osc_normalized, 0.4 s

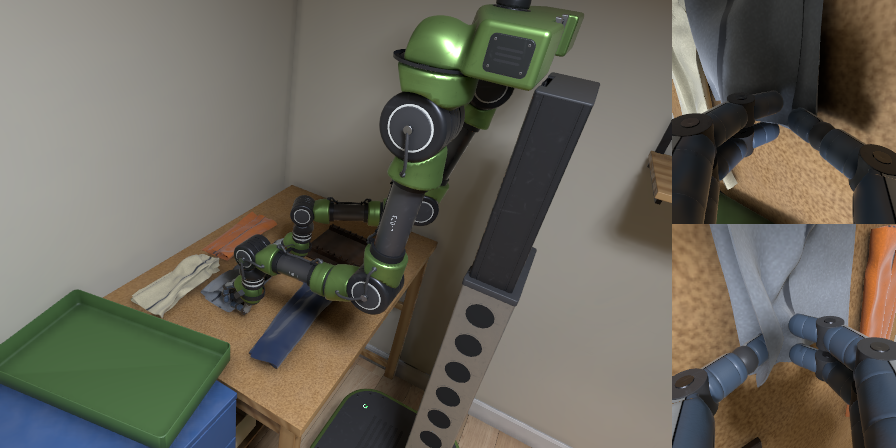R 538 -31 34, 61 4 -79, 79 6 61, 7, tips 0 -12 144, 12 12 147, -12 11 146. L 519 208 33, 61 -10 -79, -77 14 -62, 4, tips 0 11 144, 12 -9 145, -12 -10 146. Base. Camera -141 962 939, 37 -77 -52, -86 -50 13

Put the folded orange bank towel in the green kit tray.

[-0.029, -0.005, 0.022, 0.000, 0.000, 0.000, 0.35, 0.000, -0.037, 0.003, 0.000, 0.021, -0.001, 0.000, 0.038, 0.002, -0.029, 0.008, 0.017, 0.000, 0.000, 0.000, 0.36, 0.000, 0.032, 0.002, 0.000, -0.039, 0.003, 0.000, -0.041, 0.000, 0.000, 0.000, 0.000]
